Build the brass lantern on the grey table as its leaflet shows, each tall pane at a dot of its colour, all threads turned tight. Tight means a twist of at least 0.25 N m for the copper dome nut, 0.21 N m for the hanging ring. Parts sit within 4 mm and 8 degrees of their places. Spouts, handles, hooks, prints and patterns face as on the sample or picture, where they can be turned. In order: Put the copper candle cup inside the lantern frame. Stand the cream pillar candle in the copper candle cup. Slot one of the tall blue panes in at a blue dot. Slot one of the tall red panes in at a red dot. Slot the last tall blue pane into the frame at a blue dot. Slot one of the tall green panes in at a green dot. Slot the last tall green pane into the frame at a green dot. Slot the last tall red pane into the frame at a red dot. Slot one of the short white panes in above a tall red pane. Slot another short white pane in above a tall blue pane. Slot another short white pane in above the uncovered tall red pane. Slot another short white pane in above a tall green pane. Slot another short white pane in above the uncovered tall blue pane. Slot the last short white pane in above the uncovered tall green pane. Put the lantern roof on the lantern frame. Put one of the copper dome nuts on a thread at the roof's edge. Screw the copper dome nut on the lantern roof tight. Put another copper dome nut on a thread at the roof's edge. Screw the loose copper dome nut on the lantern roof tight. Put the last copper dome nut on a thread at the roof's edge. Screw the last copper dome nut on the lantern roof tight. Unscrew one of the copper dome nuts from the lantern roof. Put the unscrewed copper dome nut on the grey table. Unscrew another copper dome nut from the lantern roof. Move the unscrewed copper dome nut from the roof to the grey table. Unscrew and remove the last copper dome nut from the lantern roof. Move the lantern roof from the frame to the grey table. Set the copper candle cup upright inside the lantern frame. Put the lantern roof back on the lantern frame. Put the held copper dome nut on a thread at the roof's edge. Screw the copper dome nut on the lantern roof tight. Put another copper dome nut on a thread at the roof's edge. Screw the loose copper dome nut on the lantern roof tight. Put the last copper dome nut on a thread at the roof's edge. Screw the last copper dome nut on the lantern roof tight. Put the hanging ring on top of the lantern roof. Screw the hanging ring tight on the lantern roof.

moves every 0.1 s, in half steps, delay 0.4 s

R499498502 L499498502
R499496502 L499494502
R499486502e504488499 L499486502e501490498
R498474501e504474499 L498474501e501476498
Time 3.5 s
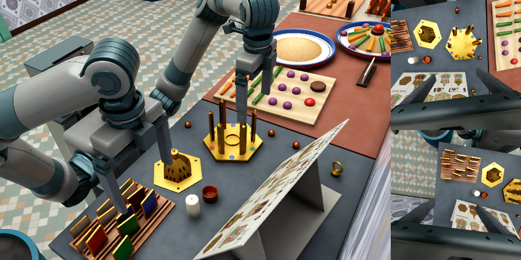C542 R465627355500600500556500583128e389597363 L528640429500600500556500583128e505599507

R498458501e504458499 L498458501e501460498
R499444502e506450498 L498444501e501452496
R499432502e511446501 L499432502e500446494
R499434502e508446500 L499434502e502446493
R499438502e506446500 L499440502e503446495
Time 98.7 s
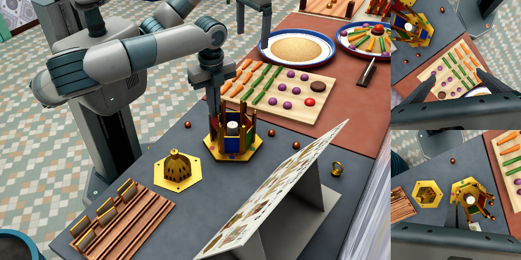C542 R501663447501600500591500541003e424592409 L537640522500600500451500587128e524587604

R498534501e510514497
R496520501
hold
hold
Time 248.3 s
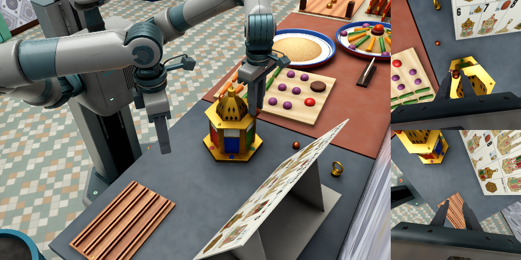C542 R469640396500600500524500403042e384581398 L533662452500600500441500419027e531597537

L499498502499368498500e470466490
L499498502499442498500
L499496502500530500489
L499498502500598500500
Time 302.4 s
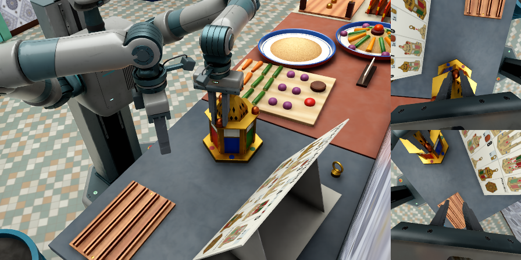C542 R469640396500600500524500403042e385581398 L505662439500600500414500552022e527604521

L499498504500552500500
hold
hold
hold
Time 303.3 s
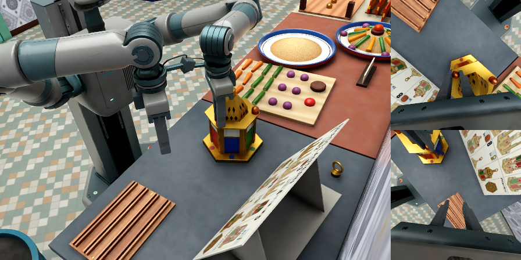C542 R469640396500600500524500403042e384581398 L505662439500600500478500598022e529610519

L501498502500364500500e487470506
L501498502500364500500
L499498502500364500500
L499498502498378499500
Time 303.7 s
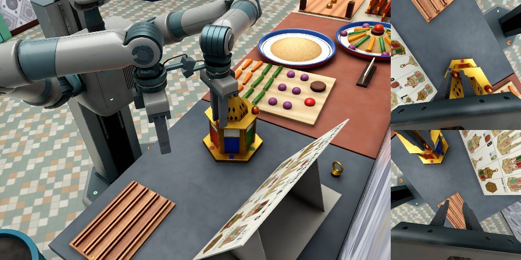C542 R469640396500600500524500403042e384580398 L505662439500600500444500583027e528607520

L499498502498452499500
L499498502498540501488
L499498502500608500500e510528491
L501498502500636500500
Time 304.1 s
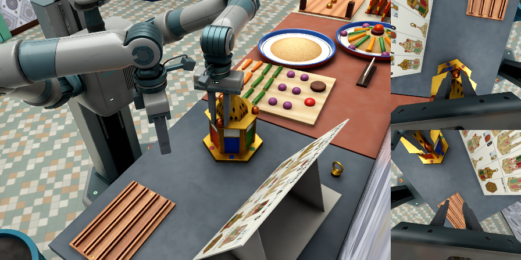C542 R469640396500600500524500403042e385581398 L505662439500600501402500521027e526602521

L501498502500644500500
L501498502500646500500
L499498502500648500500
L499498502500632500500e509532489
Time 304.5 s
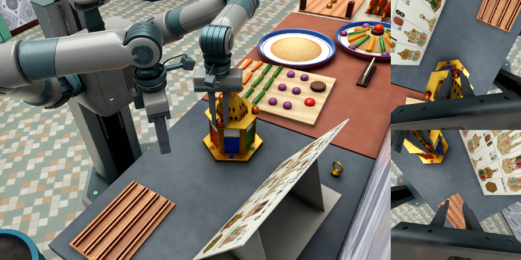C542 R469640396500600500524500403042e384581398 L505662439500600500402500519022e527602522

L499498502500554500500
L499498502500464500510
L499498504500394500505e491476505
L499498502500364500500
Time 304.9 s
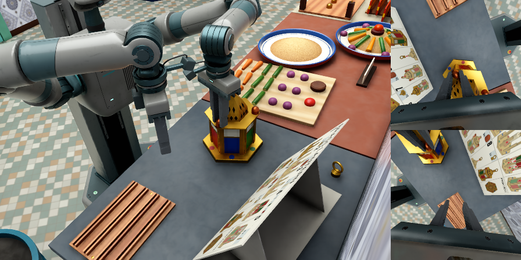C542 R469640396500600500524500403042e384581398 L505662439500600500447500585022e529608520

L499498502500356500500
L499498502500354500500
L501498502500352500500
L501498502498368501500e485466506
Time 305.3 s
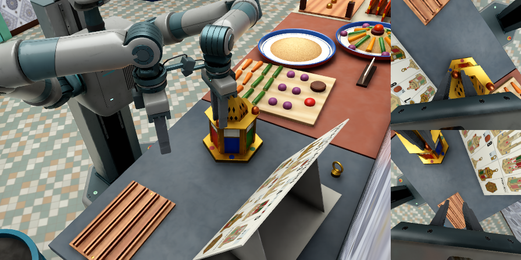C542 R469640396500600500524500403042e384581398 L505662439500600500443500582027e528606520

L499498502498446501500
L499498502498536501489
L499498504500606500500
L501498504500636500500
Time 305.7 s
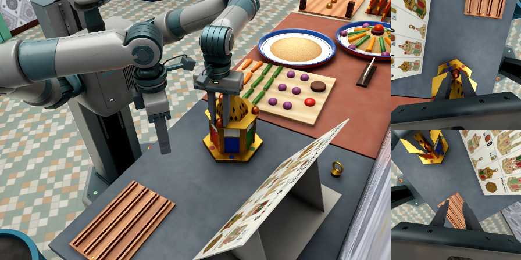C542 R469640396500600500524500403042e385581398 L505662439500600500403500523027e526602521

L501498502500646500500
L501498502500648500493
L499498502500648500504e509534489
L499498504500632500500
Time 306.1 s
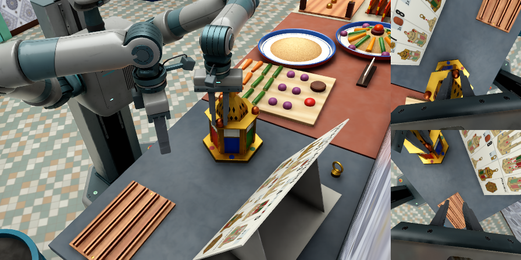C542 R469640396500600500524500403042e384581398 L505662439500600500402500519023e526602522

L499498504500554500500
L499498504500464500510
L499498504500392500505
L499498502500362500500e490472507
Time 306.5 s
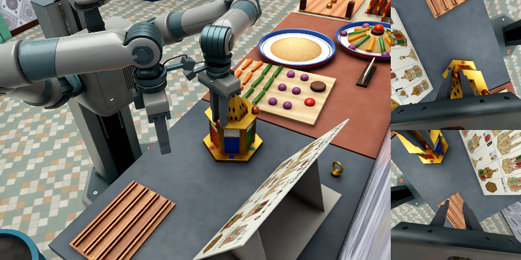C542 R469640396500600500524500403042e384581398 L505662439500600500457500590023e529609520

L500498500500354500500
L501498502500354500500
L499498502500354500500
L499498502499368498500
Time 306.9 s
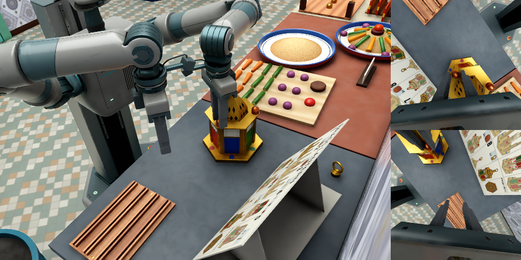C542 R469640396500600500524500403042e384581398 L505662440500600500451500587028e529608520

L499498502500444500500e494486502
L499498502498530501488
L501500502498598501500
L501500504498628501500
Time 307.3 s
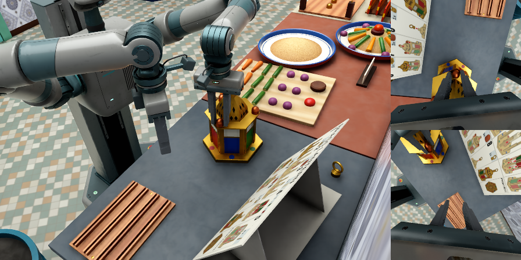C542 R469640396500600500524500403042e385581398 L505662439500600500401500513028e526601521

L501500502500636500500
L501500502500638500500e510532491
L499500502500638500504
L499500504500630500500
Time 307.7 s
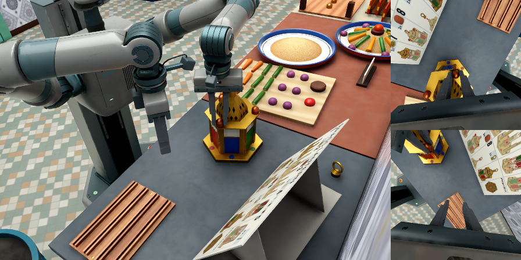C542 R469640396500600500524500403042e384581398 L505662439500600500401500516023e526602521

L499500504500594500500
hold
hold
hold
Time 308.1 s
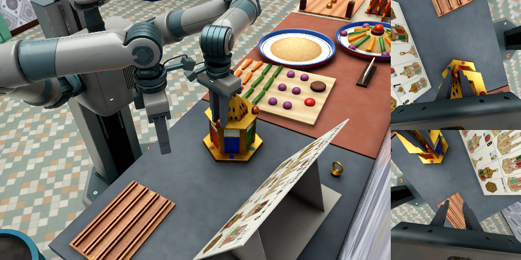C542 R469640396500600500524500403042e384581398 L505662439500600500441500581023e528607520

hold
hold
hold
hold
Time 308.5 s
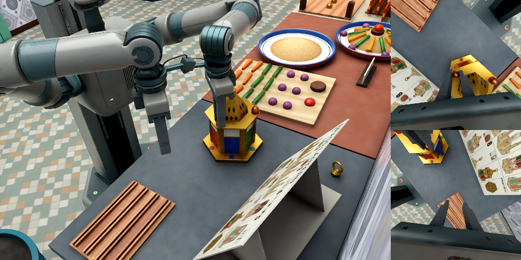C542 R469640396500600500524500403042e384581398 L505662439500600500478500598023e529609519

L499498504500456500510
L499498504500412500505
L499498502500378500500
L499498502498366501500
L501498502500364500500e488470508
L501498502500364500500
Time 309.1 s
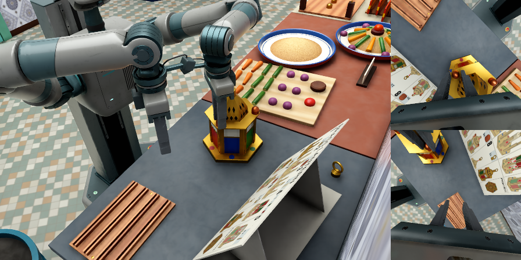C542 R469640396500600500524500403042e384581398 L505662439500600500460500592028e529608520

L501498502500364500500
L499498502499378498500
L499498502500452500500
L499498502498540501488
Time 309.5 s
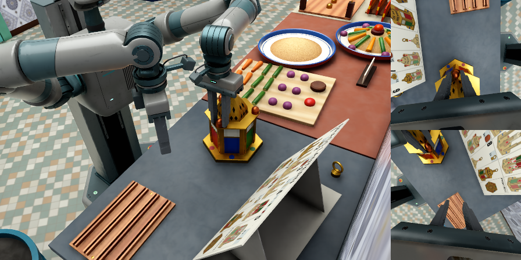C542 R469640396500600500524500403042e385581398 L505662439500600500412500548028e528605521

L499498502498608501500e512528492
L501498502498638501500
L501498502500646500500
L501498502500646500500
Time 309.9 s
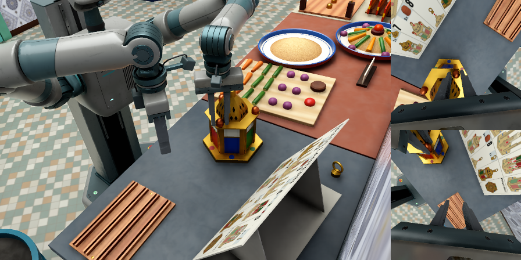C542 R469640396500600500524500403042e385581398 L505662439500600500400500495025e526600522

L499498502500646500500
L499498502500632500500e508530492
L499498504500554500500
L499498504500464500510
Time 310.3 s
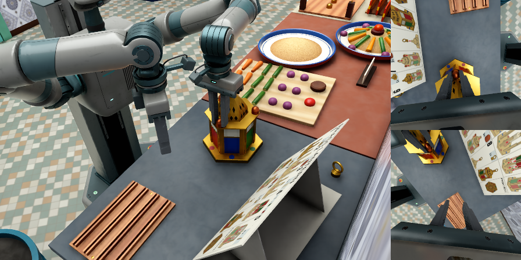C542 R469640396500600500524500403042e384581398 L505662439500600500431500572022e528607520

L499498504500394500505
L499498502500364500500
L501498502498354501500e490468507
L499498502500354500500
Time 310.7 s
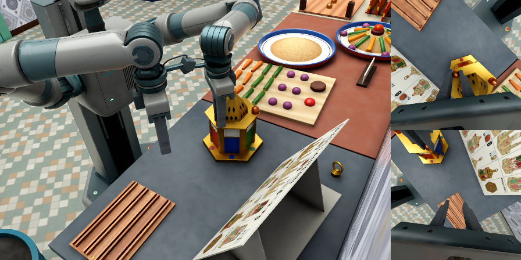C542 R469640396500600500524500403042e384581398 L505662439500600500473500596025e529610519

L501498502500352500500
L499498502500368500500
L501498502500446500500
L499498502498536501489e503510497
